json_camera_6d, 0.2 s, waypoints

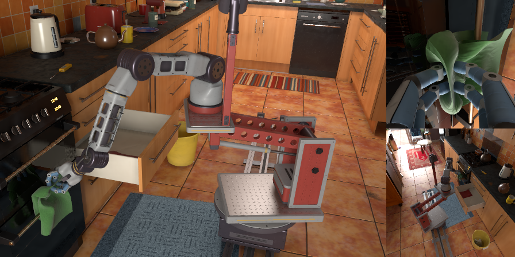R -557 221 1464, -77 44 45, 57 79 20, 1, tips 18 -5 145, 18 11 145, -18 10 143, -18 -7 143. Base. Camera 1463, 3 -90 -44
{"arm": {"position": [-0.557, 0.221, 1.464], "rotation": [0.267, -0.415, 0.870, 0.573, 0.794, 0.203], "gripper": 0.001, "thumb": [0.018, -0.005, 0.145], "index": [0.018, 0.011, 0.145], "middle": [-0.018, 0.010, 0.143], "ring": [-0.018, -0.007, 0.143]}, "base": [0.000, 0.000, 0.000]}

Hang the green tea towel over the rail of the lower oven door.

{"arm": {"position": [-0.554, 0.243, 1.473], "rotation": [0.266, -0.425, 0.865, 0.675, 0.723, 0.147], "gripper": 0.000, "thumb": [0.018, 0.022, 0.127], "index": [0.018, -0.027, 0.119], "middle": [-0.018, -0.022, 0.123], "ring": [-0.018, 0.025, 0.121]}, "base": [0.000, 0.000, 0.000]}
